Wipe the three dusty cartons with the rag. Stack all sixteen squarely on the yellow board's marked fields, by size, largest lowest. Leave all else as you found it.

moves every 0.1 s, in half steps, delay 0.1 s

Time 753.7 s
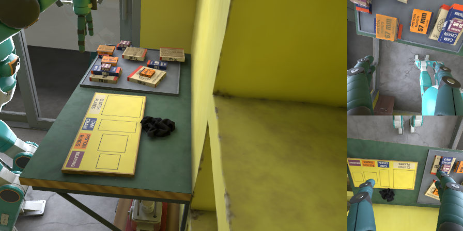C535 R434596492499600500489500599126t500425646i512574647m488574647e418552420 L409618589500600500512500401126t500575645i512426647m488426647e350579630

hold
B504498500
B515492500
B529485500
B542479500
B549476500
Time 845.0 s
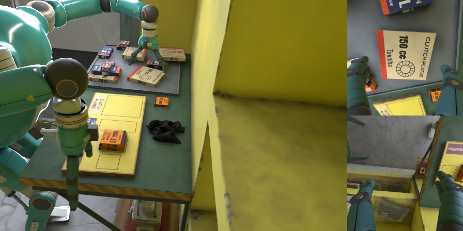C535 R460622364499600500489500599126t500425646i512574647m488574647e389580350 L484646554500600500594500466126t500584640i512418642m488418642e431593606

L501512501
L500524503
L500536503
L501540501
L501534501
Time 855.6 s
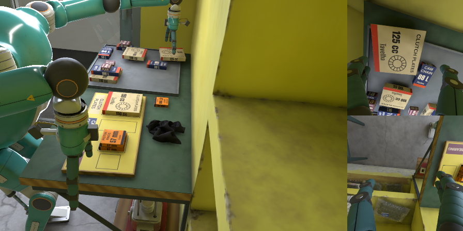C535 R460622365499600500489500599126t500425646i512574647m488574647e389581350 L510641609499600499515499401126t500583641i512418642m488418641e438592598

L508504515
hold
hold
hold
hold
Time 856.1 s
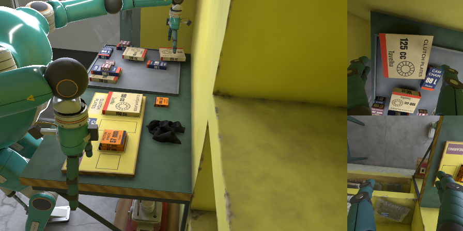C535 R460622364499600500489500599126t500425646i512574647m488574647e389581350 L512641612500600500511500401126t500583641i512418642m488418641e439592597

L501512499t500496502i500504502m500503502
L501524499
L501536499t500497502i500504502m500503502
L501540499t500499500i500500501m500499500
L501534499t500494503i500504502m500504502
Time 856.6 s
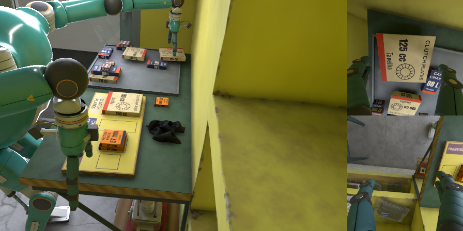C535 R460622364499600500489500599126t500425646i512574647m488574647e389581350 L512647612500600500511500401126t500580643i512421643m488421643e438596598

L501522499t500499500i500500501m500501500
L500510500t500493503i500506502m500507503
Lt500503499i500499500m500499500
Lm500499500
hold
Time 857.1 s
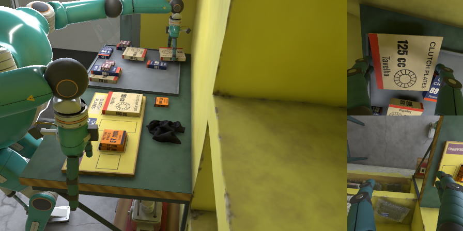C535 R460622364499600500489500599126t500425646i512574647m488574647e389581350 L512651612500600500511500401126t500576644i512423645m488423645e438597598

L500500500t500496502i500504502m500503502
Lt500486502i500513502m500511502
Li500514502m500512502
Li500507501m500507501
Lt500499502i500502501m500502501
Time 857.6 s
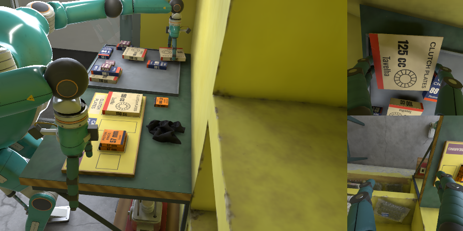C535 R460622364499600500489500599126t500425646i512574647m488574647e389581350 L512651612500600500511500401124t500570645i512430646m488430646e438597598

Lt500491505i500507503m500507503
Lt500483505i500514504m500514504
Lt500480505i500516504m500515504
Lt500480504i500516504m500515504
hold
Lm500515503
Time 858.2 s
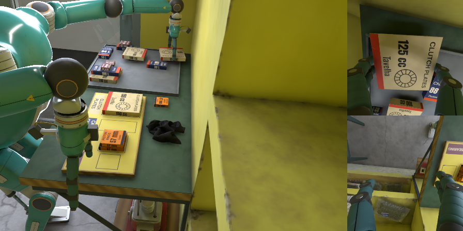C535 R460622364499600500489500599126t500425646i512574647m488574647e389581350 L512651612501600500511500401121t500569647i512431647m488431647e438597598

hold
L500500500
hold
L500498500
L500486500
L498474493500498500500
L489466471500490500500
L478464444500482500500
L468470420499474501500
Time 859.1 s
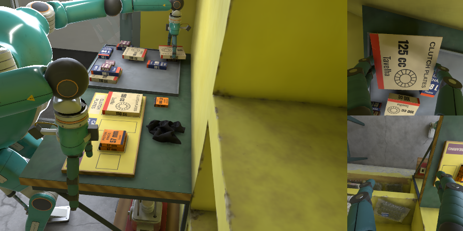C535 R460622364499600500489500599126t500425646i512574647m488574647e389581350 L511646608501600500516500401121t500569647i512431647m488431647e435594601

L462476404499466501500
L459482398499464501500
L459482395499464501500
L459490395499464501500
L460494394497462500500e503492497
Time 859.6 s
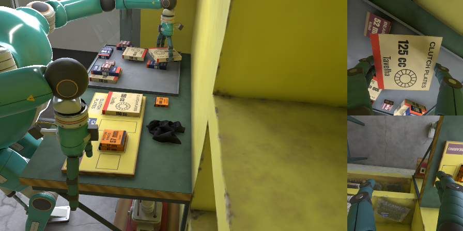C535 R460622364499600500489500599126t500425646i512574647m488574647e389581350 L500640582500600501546501411121t500569647i512431647m488431647e431592606

L460498394499462501500
L460500394499464501500
L460502394499464501500
L461502395499464499500
L461502395500462500500
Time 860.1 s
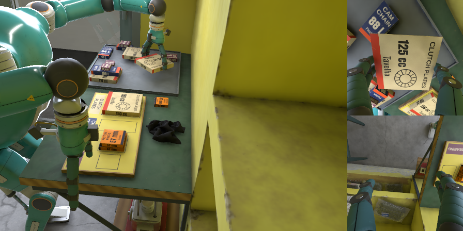C535 R460622364499600500489500599126t500425646i512574647m488574647e389581350 L490640553500600500573500432121t500569647i512431647m488431647e435592601

L460502394499462501500
L457502394499462501500
L459504395499464501500e539498446
L459504395499464501500e541498439
L460504394500462500500e539494435
